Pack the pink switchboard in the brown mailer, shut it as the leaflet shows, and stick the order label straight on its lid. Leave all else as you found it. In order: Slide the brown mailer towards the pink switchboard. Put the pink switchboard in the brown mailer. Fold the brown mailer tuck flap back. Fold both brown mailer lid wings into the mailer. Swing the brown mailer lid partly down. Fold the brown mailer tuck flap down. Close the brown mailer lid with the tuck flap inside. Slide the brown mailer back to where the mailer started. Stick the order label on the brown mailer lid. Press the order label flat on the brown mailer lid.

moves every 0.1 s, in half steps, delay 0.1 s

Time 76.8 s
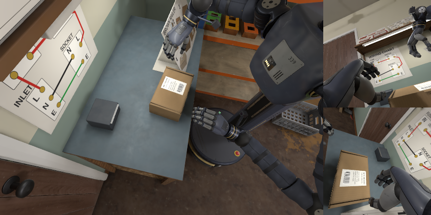C562 R528630386503600505421505438040t515519624i521574625m504574625r488575622l472577610e564614470 L549648322416530545537593507045t515483624i521423626m504423626r487423622l473421609e641642236

hold
hold
hold
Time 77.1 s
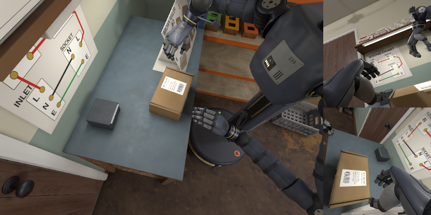C562 R528630386503600505421505438040t515519624i521574625m504574625r488575622l472577610e564614470 L549648322416530545537593507045t515483624i521423626m504423626r487423622l473421609e641642236

done
